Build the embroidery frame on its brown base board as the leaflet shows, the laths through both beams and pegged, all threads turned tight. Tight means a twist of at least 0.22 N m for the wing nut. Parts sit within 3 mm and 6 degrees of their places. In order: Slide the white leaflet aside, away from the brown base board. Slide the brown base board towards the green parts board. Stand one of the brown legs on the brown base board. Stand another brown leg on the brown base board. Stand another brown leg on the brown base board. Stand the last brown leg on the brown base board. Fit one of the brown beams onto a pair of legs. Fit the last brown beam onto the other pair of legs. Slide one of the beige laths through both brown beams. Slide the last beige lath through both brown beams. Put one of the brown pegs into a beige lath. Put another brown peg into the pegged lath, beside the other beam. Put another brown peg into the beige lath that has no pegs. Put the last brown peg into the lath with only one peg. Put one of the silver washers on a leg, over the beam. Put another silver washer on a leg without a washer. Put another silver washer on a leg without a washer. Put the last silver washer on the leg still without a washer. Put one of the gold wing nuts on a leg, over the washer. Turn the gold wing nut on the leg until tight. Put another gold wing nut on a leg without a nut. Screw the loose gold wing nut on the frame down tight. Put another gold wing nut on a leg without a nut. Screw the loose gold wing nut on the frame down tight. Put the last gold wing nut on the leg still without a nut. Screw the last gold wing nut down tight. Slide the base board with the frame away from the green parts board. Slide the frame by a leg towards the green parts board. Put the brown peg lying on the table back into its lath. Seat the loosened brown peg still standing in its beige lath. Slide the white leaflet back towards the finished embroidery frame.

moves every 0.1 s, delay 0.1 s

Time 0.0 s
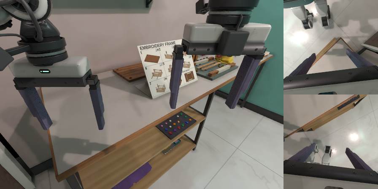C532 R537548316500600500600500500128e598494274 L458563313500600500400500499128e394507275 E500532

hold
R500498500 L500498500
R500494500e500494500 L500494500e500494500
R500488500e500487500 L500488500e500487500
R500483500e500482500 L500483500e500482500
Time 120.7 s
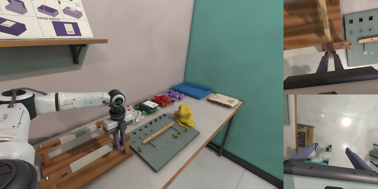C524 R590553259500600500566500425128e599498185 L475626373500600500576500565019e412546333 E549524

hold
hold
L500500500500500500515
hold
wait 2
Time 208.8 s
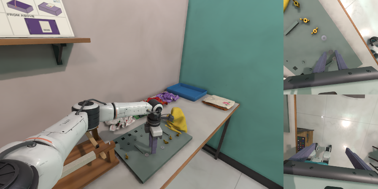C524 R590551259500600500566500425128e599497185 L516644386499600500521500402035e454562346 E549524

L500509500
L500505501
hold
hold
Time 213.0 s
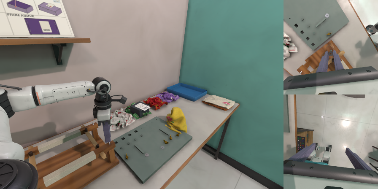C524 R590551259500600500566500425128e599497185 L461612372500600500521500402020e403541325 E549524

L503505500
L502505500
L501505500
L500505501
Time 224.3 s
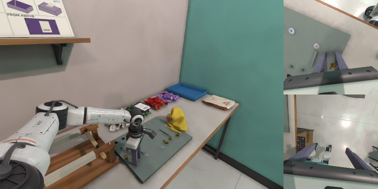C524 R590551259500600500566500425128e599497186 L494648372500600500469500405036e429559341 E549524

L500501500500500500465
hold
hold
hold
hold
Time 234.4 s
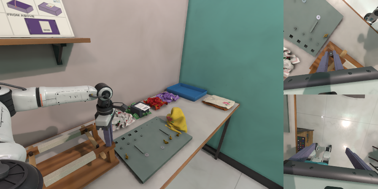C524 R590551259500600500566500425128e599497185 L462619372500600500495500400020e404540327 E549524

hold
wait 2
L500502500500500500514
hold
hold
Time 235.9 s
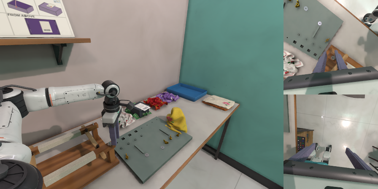C524 R590551259500600500566500425128e599497186 L472616374500600500489500401034e410545332 E549524

L546524508500508500500
L545526508501508500500
L545526508501508499500e540518514
L542524508501507499500
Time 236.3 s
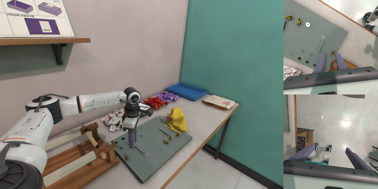C524 R590551259500600500566500425128e599497185 L495628378500600499476499403034e432558343 E549524

L532518507501505500500
L521513504501503500500
L510506502501502499500
hold
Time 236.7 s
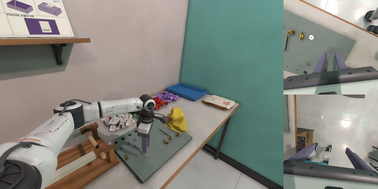C524 R590551259500600500566500425128e599497185 L507635380499600499470499405034e442562345 E549524

hold
L500500500
L500501500
L500506501
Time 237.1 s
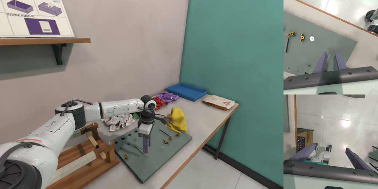C524 R590551259500600500566500425128e599497185 L508635380500600500469500405034e442562345 E549524

L500513501
L500519501
L500522501
L500519502500499500500
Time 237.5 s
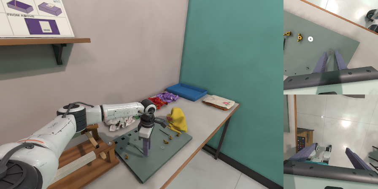C524 R590551259500600500566500425128e599497185 L508642381500600500469500405034e443564344 E549524

L500515501
L500509500
L500505500
hold
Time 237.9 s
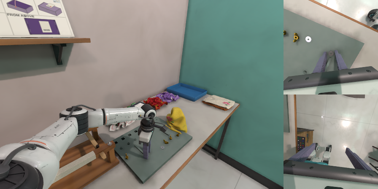C524 R590551259500600500566500425128e599497185 L508648381500600500469500405034e444566344 E549524

hold
L500500500500500500467
hold
hold
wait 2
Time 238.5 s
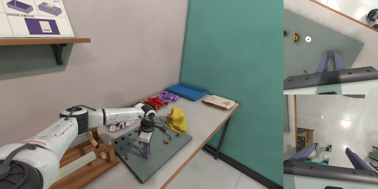C524 R590551259500600500566500425128e599497185 L508648381500600500469500405020e444566344 E549524

hold
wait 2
L500492500
L499482500
L498468499
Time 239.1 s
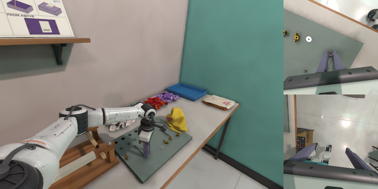C524 R590551259500600500566500425128e599497185 L508644381500600500469500405020e443565344 E549524

L497457499500499500500
L491452498500498500500
L483452496499496500500
L473457495499493500500
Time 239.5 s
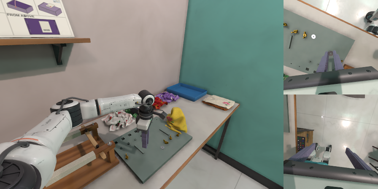C524 R590551259500600500566500425128e599497185 L505626380501600501472501404020e439560345 E549524

L464465493499491501500
L457475491499489501500
L452483490499487500500
L449491490499486500500
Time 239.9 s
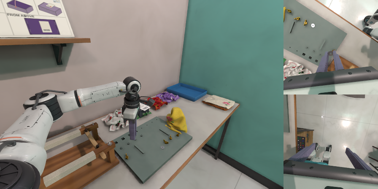C524 R590551259500600500566500425128e599497185 L488612377500600500486500401020e425552341 E549524

L448497490499487500500
L448499490500487500500
L448499489500486501500
L448500489499486501500e469480467
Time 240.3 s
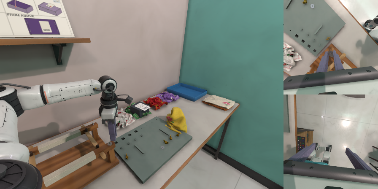C524 R590551259500600500566500425128e599497185 L465611372500600501507501400020e406542329 E549524

L448500490499487500500
L448499490500487500500
L447499489500487500500
L448499490500486500500
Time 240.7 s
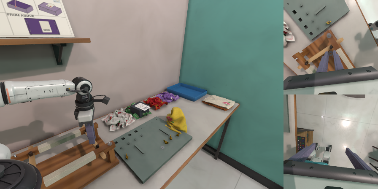C524 R590551259500600500566500425128e599497185 L439610367500600500530500405020e392530309 E549524

L448499490500486501500
L448499490499487501500e488492469
L448499490499487500500e490495471
L448500490500487500500e492495473
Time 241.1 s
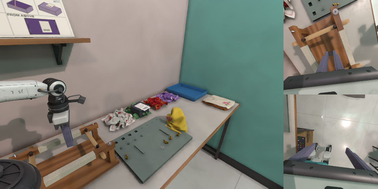C524 R590551259500600500566500425128e599497185 L415610362501600500550499413020e386526295 E549524

L448500489500486501500e494495475
L448499489500486501500e495497478
L447499490500487501500
L448500490500487501500
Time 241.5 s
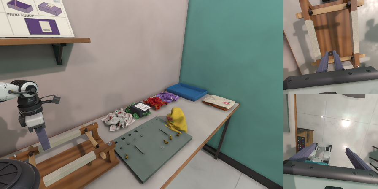C524 R590551259500600500566500425128e599497185 L395610358500600500565500424020e384525287 E549524

L448500490500486501500
L449499490500487501500
L452499490500488500500e498505493
L463499492500490501500e498506496
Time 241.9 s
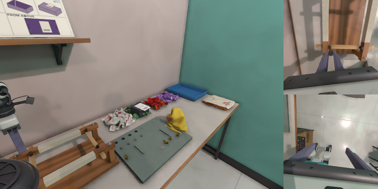C524 R590551259500600500566500425128e599497185 L370610353500600500580499440020e383525281 E549524

L476500495500494501500
L489500498500497501500
hold
hold
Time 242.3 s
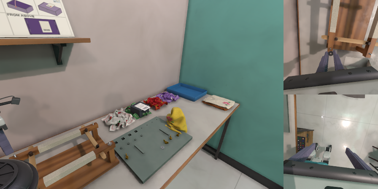C524 R590551259500600500566500425128e599497185 L363610351500600500584500446020e383527281 E549524

hold
L500502501
L501504502
L502504503
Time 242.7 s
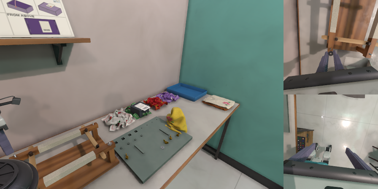C524 R590551259500600500566500425128e599497185 L363610352500600500584500446020e383527281 E549524

L502504503
L501505503
L501505503
L502504502
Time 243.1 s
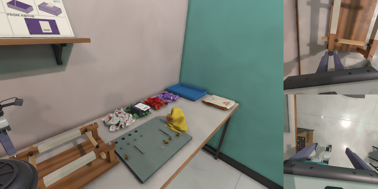C524 R590551259500600500566500425128e599497185 L364612353500600500584500446020e383527282 E549524

L502504502
L501505501
L500505501
L500505500
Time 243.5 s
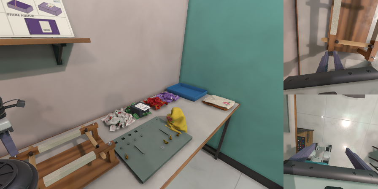C524 R590551259500600500566500425128e599497185 L365614354500600500584500446020e383528283 E549524

L500505500
L500506500
L500506500
L500501500
